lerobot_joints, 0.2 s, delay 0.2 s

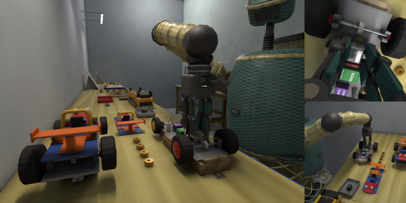R joints 123 2 76 101 -59 -73 -5, 539 262 91, 0 0 -100, 99 11 0, 27. Torso joints 402. Camera 758 681 246, -21 -96 -18, -98 21 0
{"j1.pos": 122.5, "j2.pos": 1.9, "j3.pos": 76.2, "j4.pos": 101.5, "j5.pos": -59.5, "j6.pos": -73.4, "j7.pos": -5.2, "grip.pos": 24, "t1.pos": 402.1}

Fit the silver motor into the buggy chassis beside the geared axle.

{"j1.pos": 122.2, "j2.pos": 1.7, "j3.pos": 75.5, "j4.pos": 101.8, "j5.pos": -59.9, "j6.pos": -72.5, "j7.pos": -4.9, "grip.pos": 16, "t1.pos": 402.1}
